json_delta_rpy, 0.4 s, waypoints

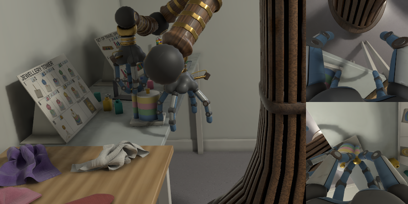R 489 31 141, 0 0 -100, 36 -93 0, 20, tips 0 -20 178, 20 -1 178, 1 20 177, -20 -1 177. L 290 110 38, -4 1 -100, -94 35 4, 180, tips 0 100 179, 100 0 179, 0 -100 178, -100 0 179. Base. Camera 173 1620 566, 14 -95 -29, -99 -12 -9

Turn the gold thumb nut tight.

{"right": {"position": {"x": 0.4, "y": -0.2, "z": -0.5}, "rotation": {"roll": -0.1, "pitch": 0.0, "yaw": 5.7}, "grip": 0.11, "thumb": {"thumb_x": 0.0, "thumb_y": -1.1, "thumb_z": 0.1}, "index": {"index_x": 1.0, "index_y": 0.0, "index_z": 0.1}, "middle": {"middle_x": -0.1, "middle_y": 1.1, "middle_z": 0.0}, "ring": {"ring_x": -1.1, "ring_y": -0.2, "ring_z": 0.1}}, "left": {"position": {"x": 0.5, "y": 0.8, "z": -4.4}, "rotation": {"roll": 0.7, "pitch": 1.6, "yaw": 0.1}, "grip": 0.94, "thumb": {"thumb_x": 0.0, "thumb_y": -0.5, "thumb_z": -0.2}, "index": {"index_x": -0.1, "index_y": 0.0, "index_z": -0.4}, "middle": {"middle_x": 0.0, "middle_y": -2.0, "middle_z": 0.6}, "ring": {"ring_x": 0.1, "ring_y": 0.0, "ring_z": -0.4}}, "base": {"forward": 0.1, "left": 0.0, "turn_left": 0.0}}
